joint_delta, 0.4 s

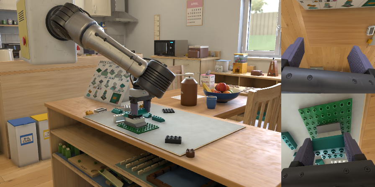R joints 45 47 -76 124 -126 90 152, 360 -182 93, 0 0 -100, -98 -19 0, 62. L joints -28 86 36 113 90 -98 21, 372 525 334, 0 0 -100, 0 -100 0, 94. Torso joints 579. Base. Camera -235 -1213 413, 49 85 -20, 87 -50 -1

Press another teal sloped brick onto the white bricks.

R493496480481482477498488 B500500500
